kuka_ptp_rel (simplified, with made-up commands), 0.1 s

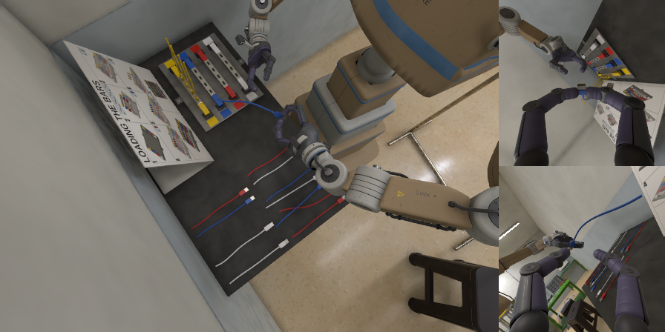R joints 12 17 -21 77 -46 35 152, 421 -51 173, 40 88 25, 62 -6 -78, 36, tips 0 -27 146, 0 26 147. L joints 82 45 -108 95 -10 30 26, 424 79 204, 5 -91 -41, 60 35 -72, 8, tips 0 13 130, 0 -12 131. Torso joints 532. Base. Camera 629 321 860, -11 -22 -97, -91 42 0

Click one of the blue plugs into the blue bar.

R: PTP_REL {A1 1.46, A2 -2.03, A3 -1.71, A4 -2.58, A5 -0.97, A6 2.65, A7 -0.19}
L: PTP_REL {A1 -0.95, A2 -0.88, A3 0.54, A4 -0.52, A5 0.65, A6 1.72, A7 0.10}
L: GRIP(0.0)
